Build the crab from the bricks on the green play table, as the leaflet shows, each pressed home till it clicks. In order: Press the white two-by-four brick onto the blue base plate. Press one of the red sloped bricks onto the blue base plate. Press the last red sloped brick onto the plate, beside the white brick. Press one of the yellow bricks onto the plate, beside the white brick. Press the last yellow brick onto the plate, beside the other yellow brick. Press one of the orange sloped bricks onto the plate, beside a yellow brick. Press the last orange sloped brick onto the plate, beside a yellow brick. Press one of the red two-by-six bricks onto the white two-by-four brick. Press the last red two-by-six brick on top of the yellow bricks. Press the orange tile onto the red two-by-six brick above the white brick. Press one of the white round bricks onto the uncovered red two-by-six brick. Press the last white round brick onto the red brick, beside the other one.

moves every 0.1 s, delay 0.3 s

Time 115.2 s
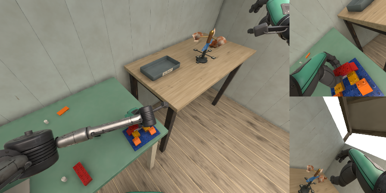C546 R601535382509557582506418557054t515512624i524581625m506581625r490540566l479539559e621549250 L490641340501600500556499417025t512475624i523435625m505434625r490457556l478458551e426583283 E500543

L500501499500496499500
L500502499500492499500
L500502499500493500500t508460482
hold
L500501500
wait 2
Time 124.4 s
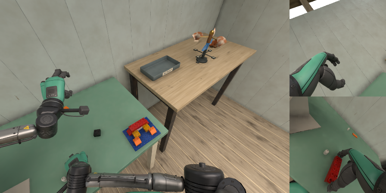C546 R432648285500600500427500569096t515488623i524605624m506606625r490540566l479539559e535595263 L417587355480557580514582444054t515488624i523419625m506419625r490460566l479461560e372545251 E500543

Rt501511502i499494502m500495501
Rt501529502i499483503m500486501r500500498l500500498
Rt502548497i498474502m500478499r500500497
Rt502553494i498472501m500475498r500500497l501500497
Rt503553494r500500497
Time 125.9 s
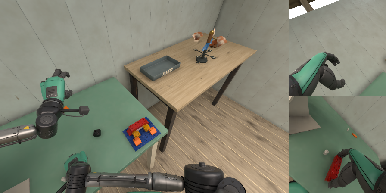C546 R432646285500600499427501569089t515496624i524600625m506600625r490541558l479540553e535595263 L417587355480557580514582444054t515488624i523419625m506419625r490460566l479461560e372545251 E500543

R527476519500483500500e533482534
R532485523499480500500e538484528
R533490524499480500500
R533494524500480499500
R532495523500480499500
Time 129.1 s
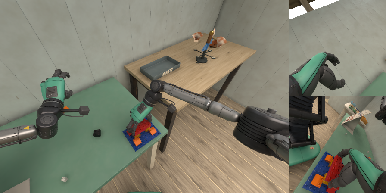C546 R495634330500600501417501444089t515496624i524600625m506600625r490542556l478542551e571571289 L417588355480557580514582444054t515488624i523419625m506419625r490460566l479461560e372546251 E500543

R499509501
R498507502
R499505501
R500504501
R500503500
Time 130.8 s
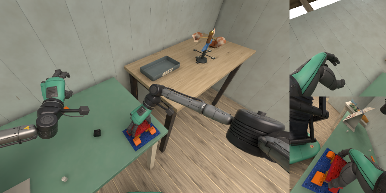C546 R494641332500600502417501444089t514496624i525600625m506600625r490543556l478542551e567573289 L417588355480557580514582445054t515488624i523419625m506419625r490460566l479461560e372546251 E500543

R501513500
R501513500500500499500
hold
hold
Li500498501
Lt500506501i499492501m500510497
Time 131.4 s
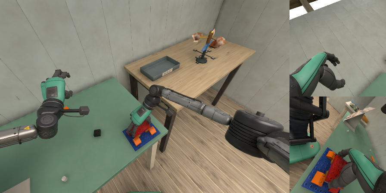C546 R494642332500600502417501444089t515495624i525599625m507599625r490543556l478542551e567574290 L417588355480557580514582445054t515488624i523419625m506419625r490460566l479461560e372546252 E500543

Lt500514501i496484501m499529480
Lt500520500i494481499m500534462
Lt500518498i493485497m501523457
Lm501509472
hold
Lm500501496
hold
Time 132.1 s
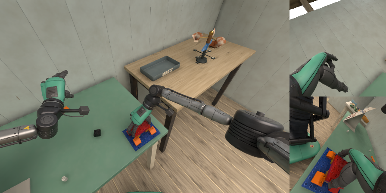C546 R494642332500600502417501444089t515495624i525599625m507599625r490543556l478542551e567573290 L417587355480557580514582445067t515508624i517398625m506455588r490460566l479461560e372546252 E500543

R501510500t501528501i499486502m500487500 L499502502499500500500t500495502i500511502
R501504499500500500500t500499500i500499500m500499500e503499501 L497504501498498500500t500489501i500516500
R501501499i500501500m500501500 L493509503496496499500t500488501i500515496
R501500500t500499500i500502500m500502500 L489514505493494498500t500489500i500511489
R501495500t500500501i500502500m500502500 L484519506490492496500i501511484
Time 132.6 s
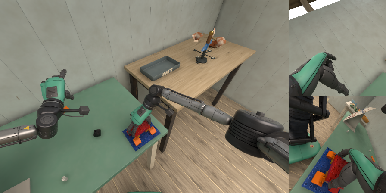C546 R494642332500600502417501444090t515495624i525599625m507600625r490543556l478542551e567573290 L417588355480557579514582444069t515511623i515398625m506457575r490460566l479461560e372546251 E500543

R500490500t500499500i500502500m500502500 L481523507487490495500i501510488
R501483501500503501500t501496499i500504499m500505500r500499504l501498502 L479526509486489495500t500499497i500504493
R504478503499506502500i499503499l501497503 L478528509486488494500t500495493i500502498
R508477505498511503500r500497504l500498505 L477528509486488493500t501489485
R511480506497515504500t500499500r500499505 L477527509486488493500t501489484e505503513
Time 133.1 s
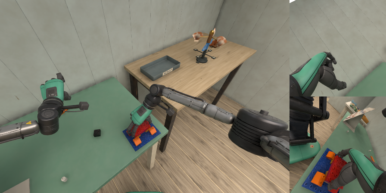C546 R494640331500600502417501444096t514491624i525603625m507602625r490543556l478542551e569572289 L410596357475569568525572436042t515496625i516422609m506457575r490460566l479461560e373547253 E500543

R512483506497518506500r500499505l500500503 L477527509487489493500t500492494i500503499m500500499e506503514
R513485507497518506500r500500504 L477528509488489492500t500492503i502510497m500500497r500500498l500499498e507504515
R514486508498518506500l501500502 L477528509488488491500t500499497i500499500m500499500r499500500l501500500
R514487508498519506500m500499500 L476528509488488491500t500498497i500502500m500499500r500500499l501500499
R514487508499519507500r500500501l501500502 L476529509488488490500t500502495i499494502m500500501r500500501l500500501
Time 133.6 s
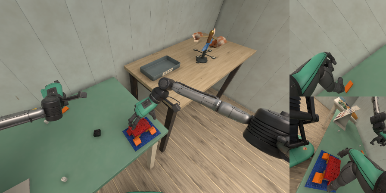C546 R498629333494600500407494463096t515488623i524606624m507607625r490540563l478539557e579571286 L398611361472586543546551428028t516484609i516425607m506457574r490460566l479461560e376549259 E500543

R514489507499518507500 L476530509489489490500
R515488507500518506500l500500501e524496485 L476531509490489490500
R515488507500518506500 L476532508490489489500
R516489508500519507500 L478531508491490490500
R516490508501519507500 L480529507493491491500
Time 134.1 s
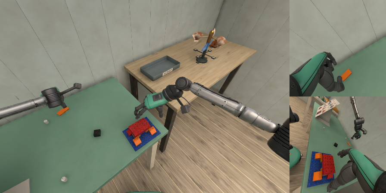C546 R505622337482598501402482495096t515488623i524606624m507606625r490540566l479539559e591571279 L387627365482597518568526431025t516481607i516425607m506456574r490460566l478461559e381553267 E500543

R516488508501518506500 L485527505495493493500
R516488508502518506500 L489523503497494495500
R517488509502518506500 L493518501498497497500
R517488508503518506500 L496513501
R518487508503519506500 L499507500
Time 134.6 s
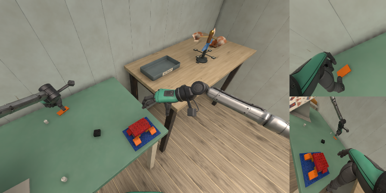C546 R513616341473596509408472527096t515488623i524606624m507606625r490540566l478539560e602569270 L377643368497600502581503442026t516482607i516424608m506456574r490460566l478461560e389560275 E500543

R518486509503519506500
R518486510504518505500
R518485510504518505500
R519485510504518505500
R520484510504519505500 L500500500
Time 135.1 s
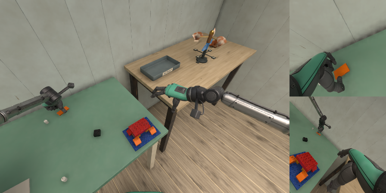C546 R522609347469592524425461554096t515488623i524606624m507606625r490540566l478539560e610565261 L375649369500600500583500444026t516482607i516424608m506456574r490460566l478461560e393563278 E500543

R521484511505519504500
R523483513505519504500
R524481514506519503500
R525480515506519503500
R528478516506519502500
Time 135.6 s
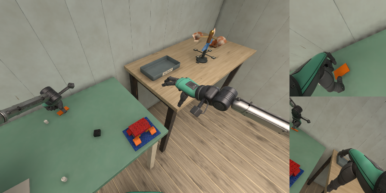C546 R532601352472587541449451571096t515488623i524606624m507606625r490540566l478539560e613567252 L375649369500600500583500444026t516482607i516424608m506456574r490460566l478461560e393563278 E500543

R531475518506519502500
R534473521506518502500
R537471523506517501500
R539470524505516500500
R539468524504513500500e499495512
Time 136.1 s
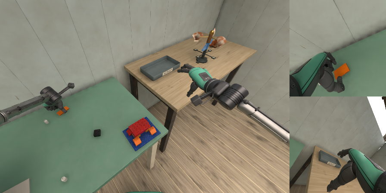C546 R547590361484581557477441577096t515488623i524606624m507606625r490540566l478539560e609577245 L375649369500600500583500444026t516482607i516424608m506456574r490460566l478461560e393563278 E500543

R539468524504510500500e504489514
R539469523503508500500
R536473521502505500500
R530475518501503500500
R523481513
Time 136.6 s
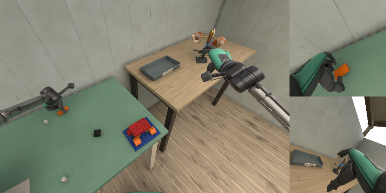C546 R568574373498575566498434575096t515488623i524606624m507606625r490540566l478539560e607577250 L375649369500600500583500444026t516482607i516424608m506456574r490460566l478461560e393563278 E500543

R515488508
R509493505
R503497502
hold
hold
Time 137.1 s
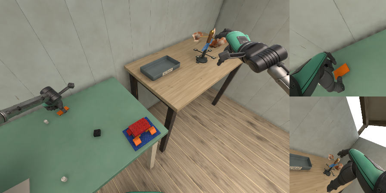C546 R582563381501574567502433574096t515488623i524606624m507606625r490540566l478539560e610570255 L375649369500600500583500444026t516482607i516424608m506456574r490460566l478461560e393563278 E500543

hold
L499504501500499500500
L499508503
L500511503500499500500
L500512502
L500510500
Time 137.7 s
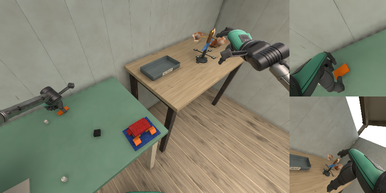C546 R583562381501574567502433574096t515488623i524606624m507606625r490540566l478539560e611569255 L375649369500600500583500444026t516482607i516424608m506456574r490460566l478461560e393563278 E500543

L500507500
hold
L500501500
hold
hold
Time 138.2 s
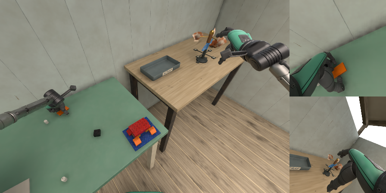C546 R583562381501574567502433574096t515488623i524606624m507606625r490540566l478539560e611569255 L375654370500600500584500445026t516482607i516424607m506456574r490460566l478461560e398566280 E500543

Lt501495500i501505501
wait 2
Li500505500
Li500505500
Lt500499500i500505500
Lt500497500i500505501
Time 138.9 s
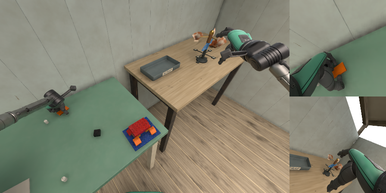C546 R583562381501574567502433574096t515488623i524606624m507606625r490540566l478539560e611569255 L375655370500600500584501445020t517477607i517429608m506456574r490460566l478461560e398566281 E500543

Lt500499500i500501500
Lt500497499i501503499m500500497r500500497l501500498
hold
Lt500496499i501505499m500500497r500500497l501500497
Lm500500497r500500497
Lm500500497r500500497l500500498
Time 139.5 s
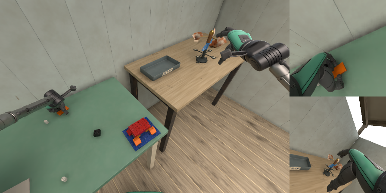C546 R583562381501574567502433574096t515488623i524606624m507606625r490540566l478539560e610569255 L375655370500600500584500445016t517476607i517433608m506457573r490460566l478461559e398566281 E500543

Lm500500497r500500497l500500498
hold
L500497500m500500497r500499498l501499498
L500491500
L500480500e487487495
